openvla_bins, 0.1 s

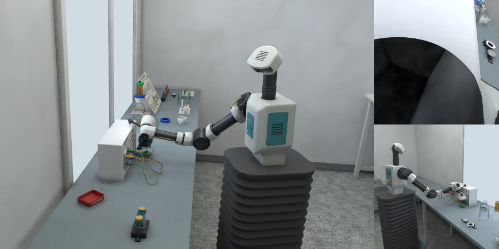R -280 153 2223, -32 93 18, 12 -15 98, 1, tips 18 35 106, 19 56 108, 7 45 63, -10 44 55, -22 42 51. Base. Camera 896, 5 -95 -32

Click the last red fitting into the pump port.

127 128 128 128 128 128 0 128 128 128 128 128 128 128 128 128 128 128 128 128 128 128 128 128 128
